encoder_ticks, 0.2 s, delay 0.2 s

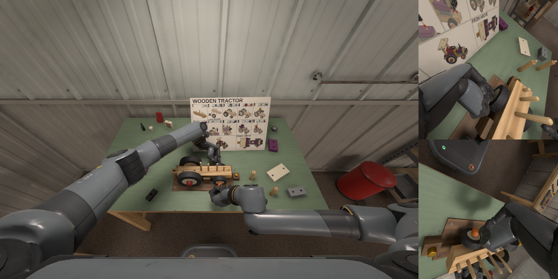R joints 26 59 -84 130 3 -42 -59, 383 -46 897, 83 17 -53, -51 62 -60, 0, tips 35 51 87, 23 41 121, 6 44 80, -13 40 73. L joints 54 16 -61 48 100 -66 6, 522 -42 860, -77 -29 -57, -60 62 50, 0, tips 23 -44 81, 23 -47 124, 6 -44 75, -13 -40 67. Torso joints 776. Base. Head 0 50. Camera 127 0 1527, 64 0 -77, 0 -100 0
2338,2724,1088,3526,2084,1571,1375,0,35,51,87,23,41,121,6,44,80,-13,40,73,2657,2225,1359,2596,3190,1293,2119,0,23,-44,81,23,-47,124,6,-44,75,-13,-40,67,776,0,0,2048,2049,2617

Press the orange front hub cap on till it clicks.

2337,2722,1087,3522,2082,1574,1375,0,26,44,82,24,45,123,6,44,75,-13,40,67,2657,2225,1359,2596,3190,1293,2119,0,24,-44,80,24,-47,124,6,-44,75,-13,-41,67,776,0,0,2048,2049,2617
